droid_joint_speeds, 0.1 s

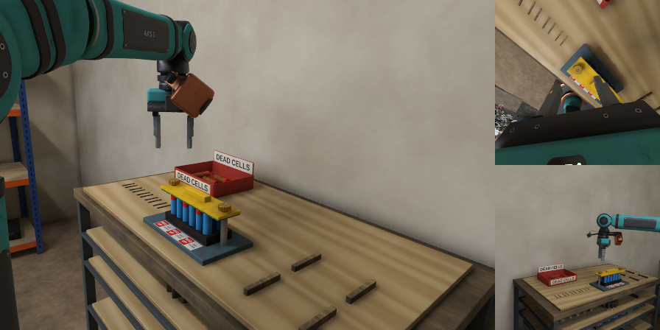R joints -1 -5 94 0 91 161, 602 7 203, 0 0 -100, 33 -94 0, 60. Base. Camera -169 -297 377, 95 16 -26, 18 -98 5

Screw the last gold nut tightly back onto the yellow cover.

done
